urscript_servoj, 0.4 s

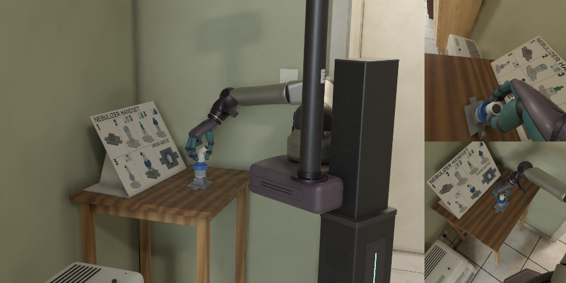R joints 53 83 79 73 -46 61 -64, 620 -52 108, 0 2 -100, 32 95 2, 26, tips 15 24 124, 25 64 125, 6 66 125, -10 43 55, -22 42 51. Torso joints 707. Camera -920 1175 589, 75 -63 -21, -64 -77 1
servoj([0.9303, 1.4469, 1.3779, 1.2808, -0.7982, 1.0688, -1.1222])
rq_move(185)
set_thumb([0.015, 0.024, 0.124])
set_index([0.025, 0.064, 0.125])
set_middle([0.006, 0.066, 0.125])
set_ring([-0.010, 0.043, 0.055])
set_little([-0.022, 0.042, 0.051])
set_torso([0.707])

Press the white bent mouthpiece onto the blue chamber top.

servoj([0.8647, 1.4251, 1.4064, 1.0859, -0.7539, 1.1985, -1.1893])
rq_move(114)
set_thumb([0.015, 0.012, 0.124])
set_index([0.024, 0.081, 0.125])
set_middle([0.006, 0.081, 0.125])
set_ring([-0.010, 0.039, 0.063])
set_little([-0.021, 0.039, 0.057])
